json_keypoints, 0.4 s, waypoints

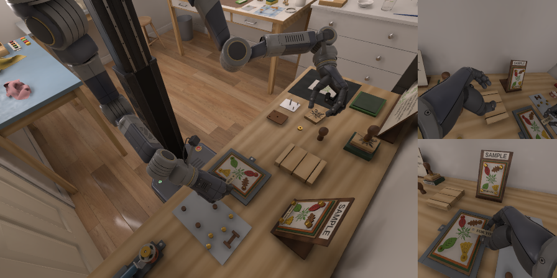R 492 -98 852, 0 57 -82, 100 1 0, 6, tips 16 31 125, 16 60 125, 7 44 67, -10 41 60, -22 40 54. L 595 242 1000, 1 -80 -60, -100 -1 0, 40, tips 15 -20 124, 24 -74 126, 7 -75 126, -10 -40 66, -22 -39 60. Base. Camera 723 -316 1484, -50 39 -77, 71 70 -11
{"right": {"points": [492.2, -166.6, 951.0, 479.0, -98.6, 852.2, 504.6, -98.3, 852.4], "thumb": [15.6, 31.4, 124.7], "index": [15.6, 60.3, 125.4], "middle": [6.7, 43.8, 67.3], "ring": [-9.7, 41.5, 59.6], "little": [-21.6, 40.3, 54.0]}, "left": {"points": [594.1, 337.4, 1072.4, 565.5, 241.2, 1000.2, 625.4, 241.9, 1000.3], "thumb": [15.0, -19.7, 124.2], "index": [23.8, -74.4, 125.6], "middle": [6.8, -74.7, 125.8], "ring": [-9.8, -40.0, 66.3], "little": [-21.5, -38.7, 59.8]}, "base": [0.0, 0.0, 0.000]}

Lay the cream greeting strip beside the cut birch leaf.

{"right": {"points": [434.7, -111.6, 940.7, 424.2, -43.1, 842.2, 444.2, -42.8, 842.4], "thumb": [16.3, 37.7, 123.3], "index": [16.4, 54.6, 123.7], "middle": [6.6, 43.7, 67.5], "ring": [-9.8, 40.4, 59.9], "little": [-21.1, 39.3, 55.0]}, "left": {"points": [594.1, 337.6, 1072.0, 565.5, 241.4, 999.7, 625.4, 242.2, 999.8], "thumb": [15.1, -19.6, 124.2], "index": [23.7, -74.5, 125.5], "ring": [-9.9, -39.9, 66.2], "little": [-21.2, -39.2, 59.5]}, "base": [-0.2, -0.4, 0.000]}
